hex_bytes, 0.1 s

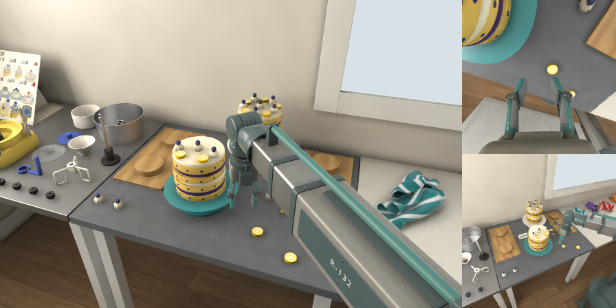R 27 633 714, 0 100 0, 99 0 11, 45. Base. Camera 1523, -1 56 83, 100 1 0

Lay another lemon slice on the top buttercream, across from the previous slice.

7EB868893804800859872800800800
